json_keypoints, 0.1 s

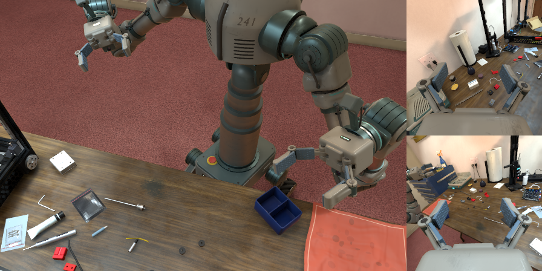R 425 -115 334, 53 85 -7, 82 -53 -22, 96. L 421 401 353, 97 -22 -7, -23 -91 -34, 96. Base. Camera 718 477 793, -47 -44 -76, -68 73 -1
{"right": {"points": [362.2, -216.9, 342.2, 377.9, -84.6, 346.8, 472.9, -145.8, 320.7]}, "left": {"points": [304.0, 427.7, 361.1, 407.3, 348.4, 332.8, 434.1, 454.1, 372.4]}, "base": [0.0, 0.0, 0.000]}

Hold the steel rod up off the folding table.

{"right": {"points": [362.6, -216.9, 341.8, 378.3, -84.6, 346.4, 473.3, -145.9, 320.3]}, "left": {"points": [304.4, 427.6, 361.4, 407.7, 348.3, 333.2, 434.6, 454.0, 372.7]}}
